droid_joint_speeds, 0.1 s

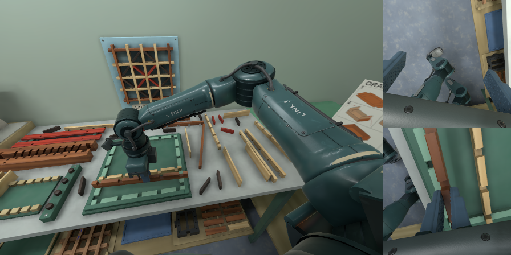R joints 101 16 -108 98 -81 74 6, 425 -19 92, 0 0 -100, 96 -30 1, 11. L joints 93 94 -87 128 -87 95 81, 309 388 146, 0 0 -100, 72 -69 0, 110. Torso joints 402. Base. Head -24 36. Camera 109 -35 495, 73 -33 -59, -41 -91 0

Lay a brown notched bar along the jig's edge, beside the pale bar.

[-0.04, -0.01, 0.05, -0.08, 0.06, 0.01, -0.13, 1.00, 0.00, 0.00, 0.00, -0.01, 0.00, 0.00, -0.01, 0.00, 0.000, 0.000, 0.000, 0.00, 0.00, 0.00]
